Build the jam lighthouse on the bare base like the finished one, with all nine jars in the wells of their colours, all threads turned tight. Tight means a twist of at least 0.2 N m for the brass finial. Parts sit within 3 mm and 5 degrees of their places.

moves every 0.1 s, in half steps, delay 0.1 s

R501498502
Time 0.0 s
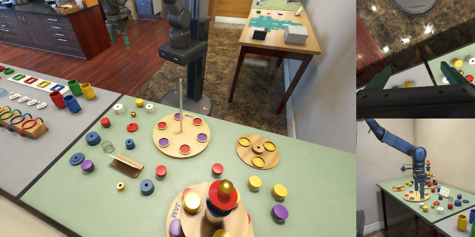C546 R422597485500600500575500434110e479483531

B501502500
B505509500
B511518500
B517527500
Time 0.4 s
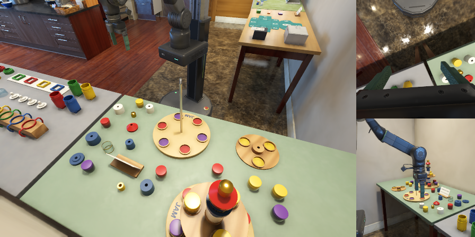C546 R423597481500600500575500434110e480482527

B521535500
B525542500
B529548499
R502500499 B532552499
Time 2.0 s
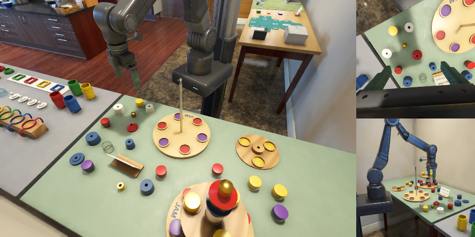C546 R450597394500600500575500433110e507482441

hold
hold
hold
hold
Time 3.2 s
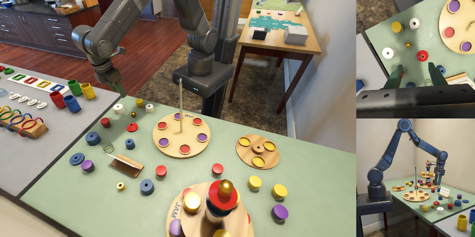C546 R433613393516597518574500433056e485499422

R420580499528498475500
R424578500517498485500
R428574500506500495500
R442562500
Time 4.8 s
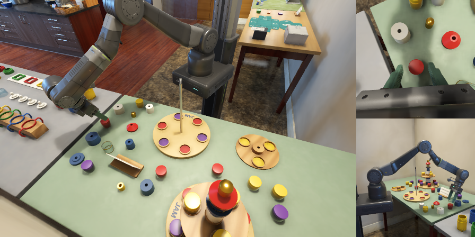C546 R409641392528591531575500434056e459533409

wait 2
R503518501
R504538503
R506542504
R504534505
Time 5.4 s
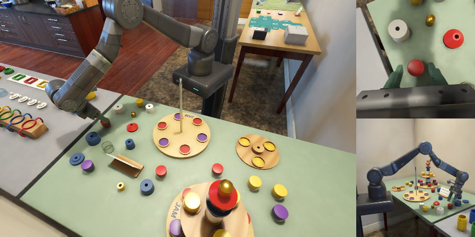C546 R409647392528591531575500434056e457536408

R504526505500500500500
R504522505500500500473
R504510503500500500500
R503502501
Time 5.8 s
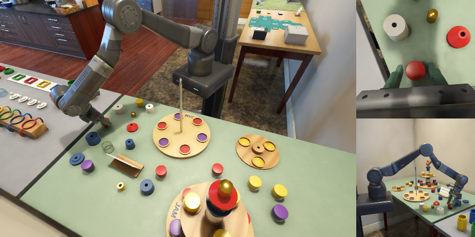C546 R410652393528591532575500434056e456539407

hold
hold
hold
R501496502
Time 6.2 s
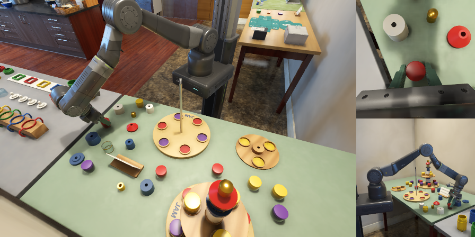C546 R410652393528591532575500434040e456539407

R503482501
R504462500
R517446498
R534438497
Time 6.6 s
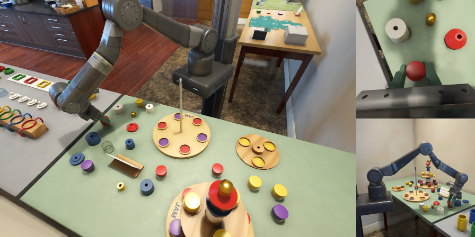C546 R411645393528591531575500434040e459534408

R565442492
R593452490
R611466490
R615478490
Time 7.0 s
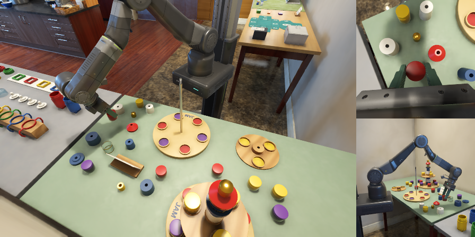C546 R432635391528591532575500434040e471519408

R617488489
R616494487
R616498487
R615500488
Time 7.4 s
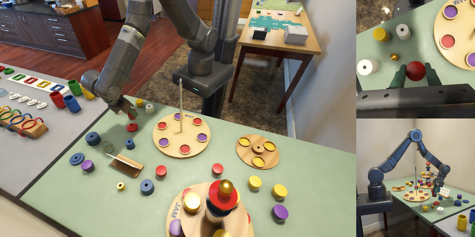C546 R457634388528591532575500434040e485510407

R609502491
R598504492
R579506492
R562510494
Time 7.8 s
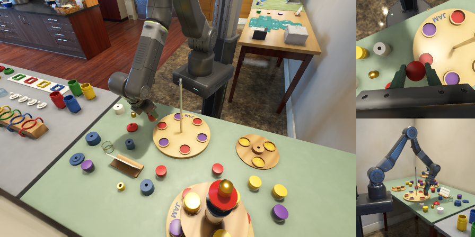C546 R474635386528591532575500434040e496505404

R541514498
R526516498
R512512501
hold
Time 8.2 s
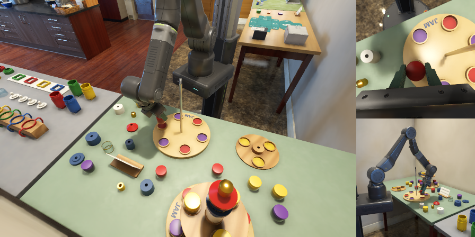C546 R481638386528591532575500434040e499506402

hold
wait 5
R499516503
R497532504
R496536502
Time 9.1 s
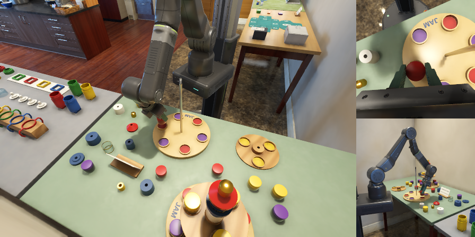C546 R481641386528591532575500434040e498509400

R499528503
R501522502
R501514502
R501508502
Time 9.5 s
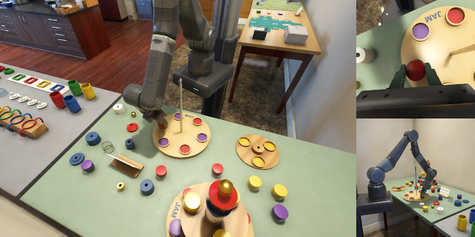C546 R480647386528591532575500434040e496512397

hold
hold
R501498502
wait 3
R501500502500500500511
hold
hold
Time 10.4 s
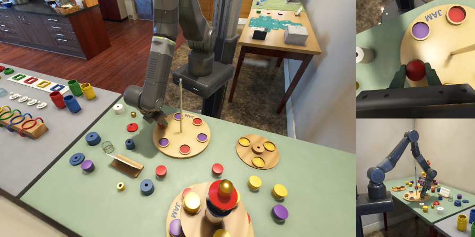C546 R480647386528591532575500434040e496512397

hold
hold
hold
R498492501
R496476497
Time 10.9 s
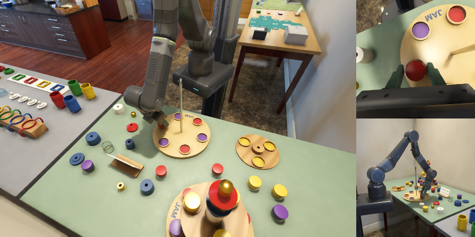C546 R480647386528591532575500434051e496512397

R489458492500496500500
R475448481500486500500
R454448465500476500505
R429456446500464500500
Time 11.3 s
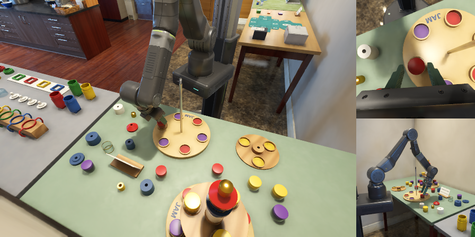C546 R475637381525591534581500441051e497509400

R410466435500458500500
R407472434500454500500
R411474437500452500500
R416474439500452500500
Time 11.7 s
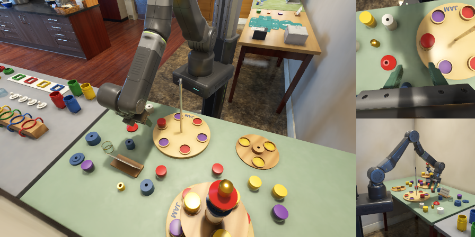C546 R458631369515590540594500467056e493516395

R420474441501454502500
R420476441499454503500
R420478441498452501500
R420480441498452501500
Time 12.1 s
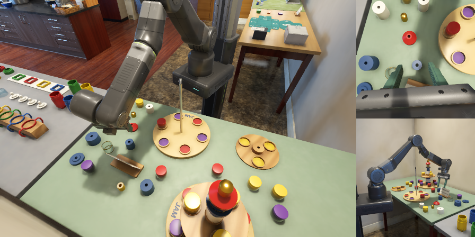C546 R440626355500590543600500501056e489525390

R417484440500452500500
R414492438500452500500
R413508436498454501500
R417534440498456501500
